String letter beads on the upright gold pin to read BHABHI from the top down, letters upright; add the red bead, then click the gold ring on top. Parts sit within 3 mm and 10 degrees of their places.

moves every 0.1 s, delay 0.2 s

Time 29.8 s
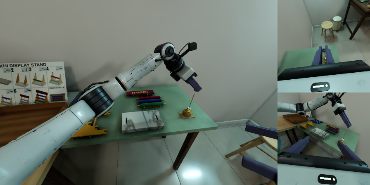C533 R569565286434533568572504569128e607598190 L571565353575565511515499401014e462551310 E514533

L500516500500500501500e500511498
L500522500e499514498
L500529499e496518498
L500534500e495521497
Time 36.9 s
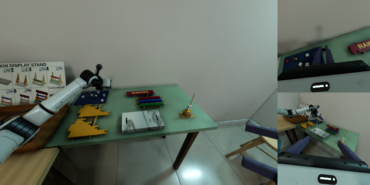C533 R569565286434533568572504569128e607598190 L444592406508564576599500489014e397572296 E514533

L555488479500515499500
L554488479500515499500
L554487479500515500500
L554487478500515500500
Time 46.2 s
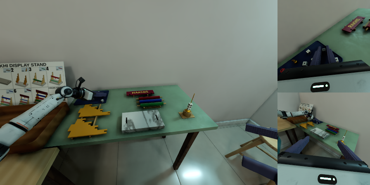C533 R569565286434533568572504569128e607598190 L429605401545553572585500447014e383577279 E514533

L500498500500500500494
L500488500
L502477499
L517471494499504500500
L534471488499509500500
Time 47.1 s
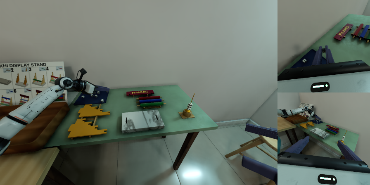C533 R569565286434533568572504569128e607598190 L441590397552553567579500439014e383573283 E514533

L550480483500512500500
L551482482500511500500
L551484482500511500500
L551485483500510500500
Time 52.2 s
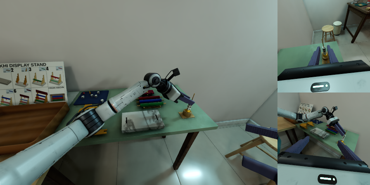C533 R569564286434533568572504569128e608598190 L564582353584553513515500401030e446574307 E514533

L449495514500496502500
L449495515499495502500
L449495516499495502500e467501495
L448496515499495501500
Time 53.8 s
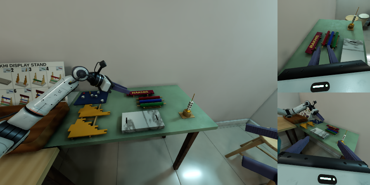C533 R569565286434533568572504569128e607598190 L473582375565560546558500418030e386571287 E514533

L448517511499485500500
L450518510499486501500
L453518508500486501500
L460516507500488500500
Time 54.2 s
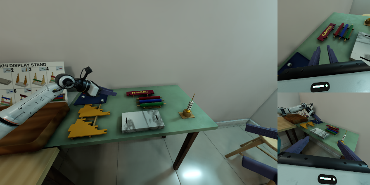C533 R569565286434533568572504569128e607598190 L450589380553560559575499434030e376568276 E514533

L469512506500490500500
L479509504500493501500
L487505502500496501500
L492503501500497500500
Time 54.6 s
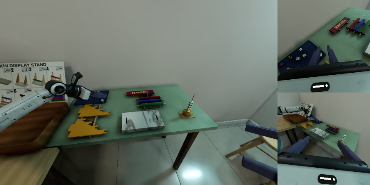C533 R569565286434533568572504569128e607598190 L435595382543560567584499446030e372566271 E514533

L493503501
L495502501500499500500
hold
hold
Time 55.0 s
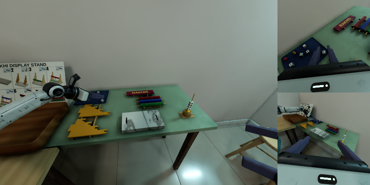C533 R569565286434533568572504569128e607598190 L430597383540561569587500450030e371565269 E514533

hold
L503508503
L504516506
L503519505
L501516501
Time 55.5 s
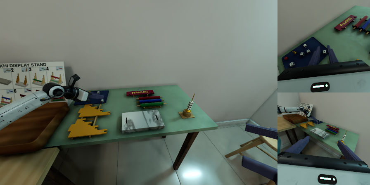C533 R569565286434533568572504569128e607598190 L431600384540561569587500450030e372567270 E514533

L500510500
L500504500
hold
L500500499500500500479
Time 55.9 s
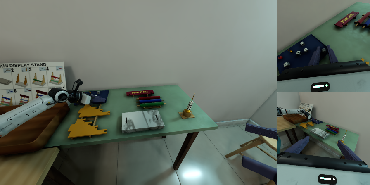C533 R569565286434533568572504569128e607598190 L431605385540560569587500450030e373569270 E514533

hold
hold
hold
hold
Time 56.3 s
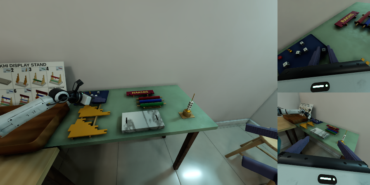C533 R569565286434533568572504569128e607598190 L431605385540560569587500450018e373569270 E514533

hold
L500498501500500500494
L500487501
L504477499499501500500
L520473495499505501500
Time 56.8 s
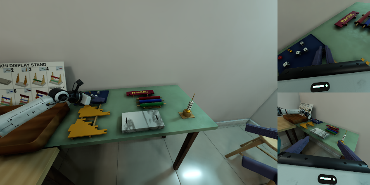C533 R569565286434533568572504569128e607598190 L431604385540561569587500450014e373568270 E514533

L539474492500510500500
L551478490500513500500
L554482488500514500500
L555484488500513500500
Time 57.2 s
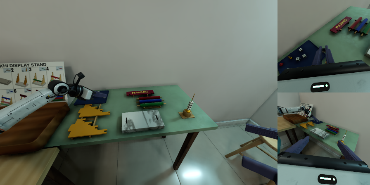C533 R569565286434533568573504569128e607598190 L442593383546561564581500442014e377569276 E514533

L555484488500513500500
L555484488500512500500
L554484487500512499500
L554485487500511499500
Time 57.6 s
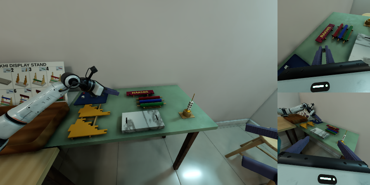C533 R569565286434533568573504569128e607598190 L467586377558561554568500427014e387572287 E514533

L554485488499510500500
L554485488500510500500
L553485487500510500500
L553486487500509500500
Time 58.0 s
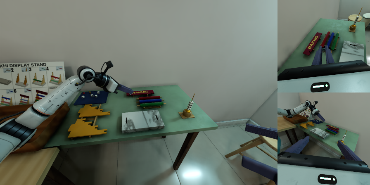C533 R569565286434533568573504569128e607598190 L491579372566562543555500417014e400572298 E514533

L554486487500509499500
L554487487500509499500
L553488487501508500500
L554488487501508500500e543492512
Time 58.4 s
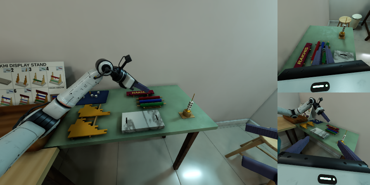C533 R569565286434533568573504569128e607598190 L514573367571561533543499410014e416569306 E514533

L554488486500508499500
L554489487500508499500
L553489487501508499500
L552489487500507499500
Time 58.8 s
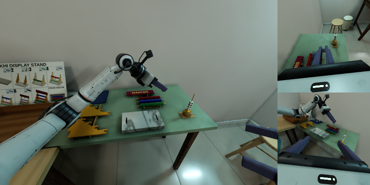C533 R569565286434533568573504569128e607598190 L538568361575561524531499405014e435564311 E514533

L550490487500507499500
L543492489501506500500
L534494492501504500500
L523495495500503499500
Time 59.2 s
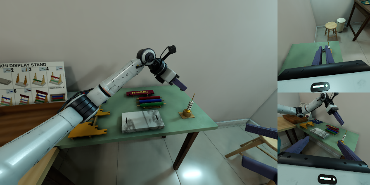C533 R569565286434533568573504569128e607598190 L561564356578561515520499402014e453557311 E514533

L514497497500502499500
L509498498
L507499497500501500500
L504499499
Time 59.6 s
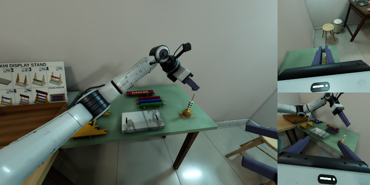C533 R569565286434533568573504569128e608598190 L570562354579561512516500401014e460554310 E514533

hold
L500500500
hold
L500502500
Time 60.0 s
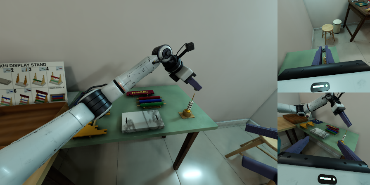C533 R569565286434533568572504569128e607598190 L572562353579561512515500401014e461553310 E514533

L499508500
L499515500
L499516500
L500514500
L500520500
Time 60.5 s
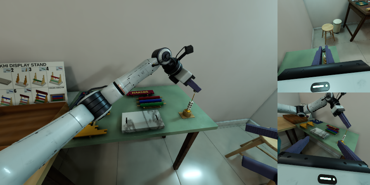C533 R569565286434533568572504569128e607598190 L571565353579561512515500401014e460556310 E514533

L500527500
L500527500e498517497
L500521500500500500516e500515496
L500511500
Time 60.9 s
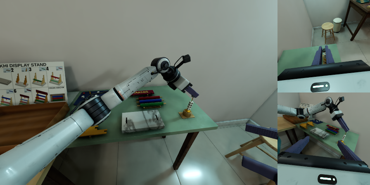C533 R569565286434533568572504569128e607598190 L571575353579561512515500401014e458563309 E514533

L500504500
hold
hold
hold
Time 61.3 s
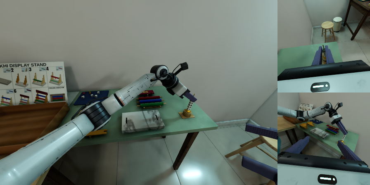C533 R569565286434533568572504569128e607598190 L571580353579561512515500401028e458565308 E514533

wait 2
L488498498
L475497497
L461500503500498501500
L452503509500495502493
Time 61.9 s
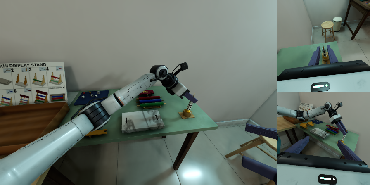C533 R569565286434533568572504569128e607598190 L568579353578561512515500401030e453567309 E514533

L448505515499493502500
L447506517499493503500
L447506518499493503500
L447507518499492503500
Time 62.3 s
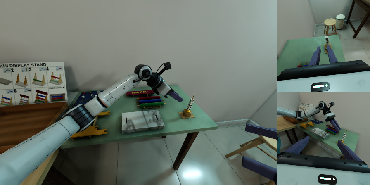C533 R569565286434533568572504569128e607598190 L550580356576562517522500402023e440570309 E514533

L447507518499492503500
L447507518499493503500e469503493
L447507518498492503500
L447507518498492503500
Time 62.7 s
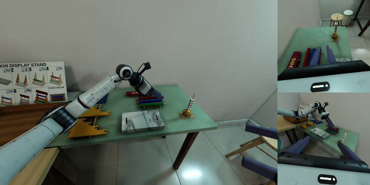C533 R569565286434532568572504569128e607598190 L523583365570566526535500406023e420572306 E514533

L447506517499492502500
L446506517499492502500
L446506517499492502500
L446506517499492503500
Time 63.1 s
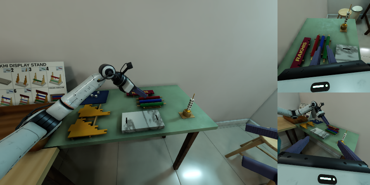C533 R569565286434532568572504569128e607598190 L500586372564569533546500411023e406571301 E514533

L446507517499492503500
L447506517499492502500
L447506516499492502500
L446507516498492502500
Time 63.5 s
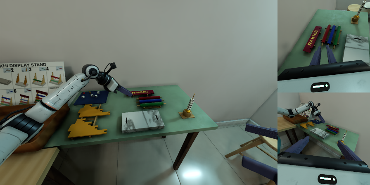C533 R569565286434533568572504569128e607598190 L476589379558572539556500417023e395569296 E514533

L446506517498492502500
L446506516499492502500
L446507516499492502500
L446506516499492502500
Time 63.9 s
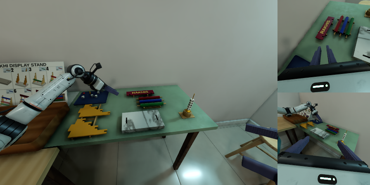C533 R569565286434533568572504569128e607598190 L452591386551574544566500425023e388567291 E514533

L447506516499492502500
L447506516499492502500
L449506515498493501500
L454505513499493501500
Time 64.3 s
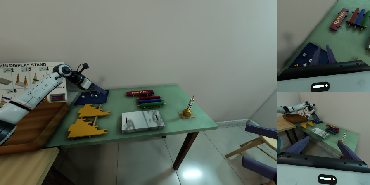C533 R569565286434533568572504569128e607598190 L431594392545575548573500432023e385565289 E514533

L465504511499494501500
L474502508499496501500
L484502505500497501500
L489502503
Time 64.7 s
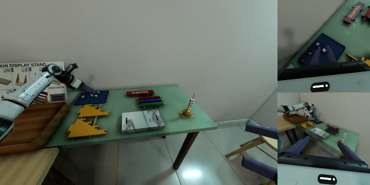C533 R569565286434533568573504569128e607598190 L410596398539577550580499440023e386562291 E514533

L491502503500498501500
L493500503
L496500501
hold
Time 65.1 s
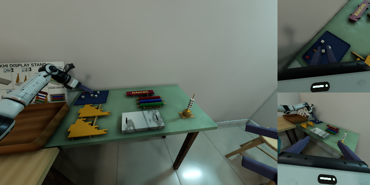C533 R569565286434533568572504569128e607598190 L405597399537578551582500442023e386561291 E514533

hold
hold
L502508504
L504517506
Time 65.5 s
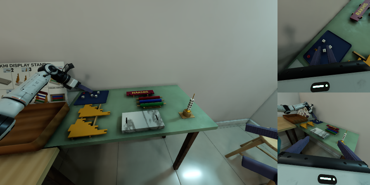C533 R569565286434533568572504569128e607598190 L405597399536578551582500442023e386561291 E514533

L504520505
L501517502
L500509500
hold
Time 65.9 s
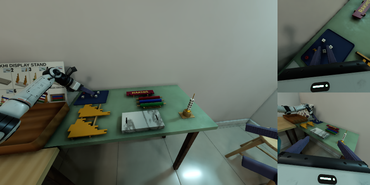C533 R569565286434533568572504569128e607598190 L406604401536578551582500442023e388563293 E514533

L500500500
L500500500500499500486
hold
L500500500
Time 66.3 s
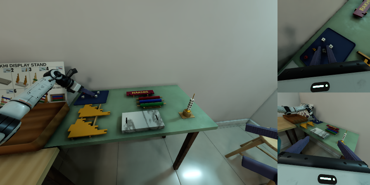C533 R569565286434533568572504569128e607598190 L406605401536578552582500442023e388564292 E514533

hold
L500498500
L500488500
L504477499500501500494
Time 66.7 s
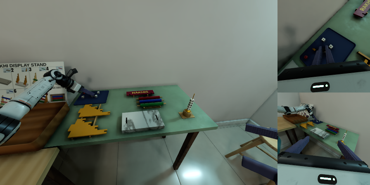C533 R569565286434533568572504569128e607598190 L406605401536578552582500443015e388564292 E514533

L520475494500503500500
L538480489500505500500e499502499
L549485486499506500500e502506499
L553489485499506500500
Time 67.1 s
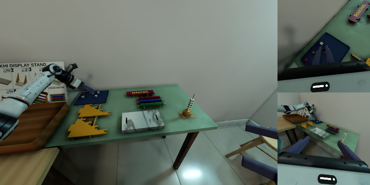C533 R569565286434533568572504569128e607598190 L414595399538578551580500440014e387562292 E514533

L554490484500507500500
L554491484500507500500
L553490484500507499500
L553490484500507499500
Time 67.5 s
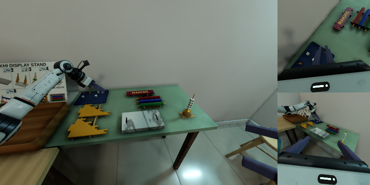C533 R569564286434533568572504569128e608598190 L438591392542578547574501432014e389564293 E514533

L553489485500508500500
L553489485500508500500
L553489484499508499500
L553488484499507499500
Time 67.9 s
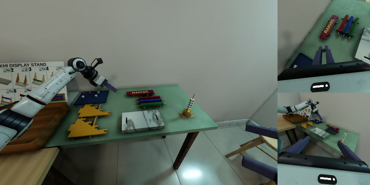C533 R569564286434533568572504569128e608598190 L458586387546578542567501426014e394564297 E514533

L553488484500507500500
L552488485500508500500
L552488485500508500500
L552488484500508499500
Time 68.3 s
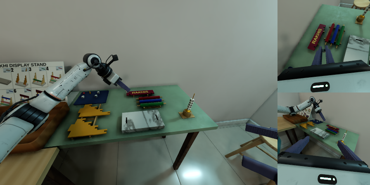C533 R569564286434533568573504569128e608598190 L484581379551578536557500418014e406563304 E514533

L553488484500508499500
L552488485500508500500
L552488484501508500500
L552488484501507500500e539492508
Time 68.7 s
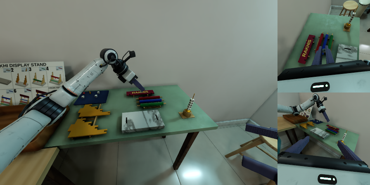C533 R569564286434533568573504569128e608598190 L508576372555578529546500411014e421560310 E514533

L553489484500507499500
L553489484500508499500
L552488485500508500500
L552488484500508500500
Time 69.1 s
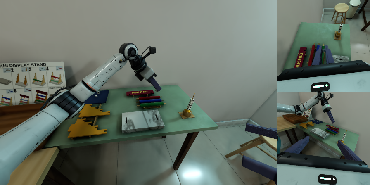C533 R569565286434533568573504569128e608598190 L528571366558578523537500407014e433557313 E514533

L552488484500508499500
L551489484501507499500
L547490486501507500500
L541491488501506500500
